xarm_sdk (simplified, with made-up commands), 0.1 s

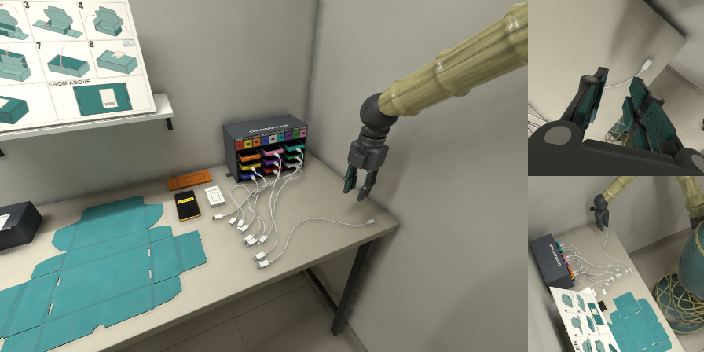R 692 -252 117, 0 1 -100, -72 -69 -1, 33. Base. Camera 138 2 531, 83 3 -56, 3 -100 0
arm.set_servo_cartesian([691.7, -252.2, 116.7, -179.6, 0.4, -46.5])
arm.set_gripper_position(247)
base.move(0.0, 0.0, 0.0)

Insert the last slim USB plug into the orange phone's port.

arm.set_servo_cartesian([667.9, -285.4, 92.4, -180.3, 0.3, -59.5])
base.move(-0.1, 0.0, 0.0)
